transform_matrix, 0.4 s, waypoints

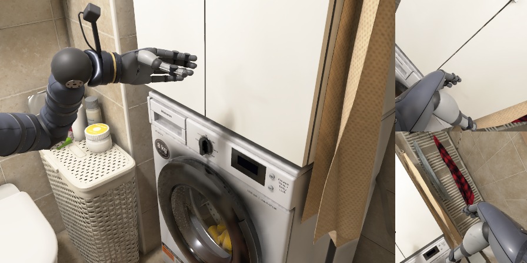R 469 -26 1026, 16 96 -21, 93 -8 36, 96, tips 15 -12 123, 21 106 124, 4 106 125, -13 107 122, -28 104 102. L 461 456 1082, 98 -10 -15, -8 -99 13, 96, tips 15 7 124, 21 -103 125, 4 -105 125, -12 -104 122, -28 -102 103. Camera 539 -253 1352, -7 86 -51, 100 7 -1
right matrix: -0.328 0.931 0.160 0.469 0.252 -0.077 0.965 -0.026 0.910 0.357 -0.209 1.026; gripper: 0.096; thumb: 0.015 -0.012 0.123; index: 0.021 0.106 0.124; middle: 0.004 0.106 0.125; ring: -0.013 0.107 0.122; little: -0.028 0.104 0.102
left matrix: 0.158 -0.077 0.984 0.461 0.116 -0.989 -0.096 0.456 0.981 0.129 -0.147 1.082; gripper: 0.096; thumb: 0.015 0.007 0.124; index: 0.021 -0.103 0.125; middle: 0.004 -0.105 0.125; ring: -0.012 -0.104 0.122; little: -0.028 -0.102 0.103

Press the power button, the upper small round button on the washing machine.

right matrix: -0.328 0.931 0.160 0.470 0.251 -0.077 0.965 -0.026 0.911 0.357 -0.209 1.026
left matrix: 0.214 0.031 0.976 0.506 0.161 -0.987 -0.004 0.441 0.964 0.158 -0.216 1.010; gripper: 0.083; thumb: 0.015 -0.004 0.126; index: 0.021 -0.096 0.127; middle: 0.004 -0.100 0.125; ring: -0.012 -0.096 0.122; little: -0.028 -0.097 0.106
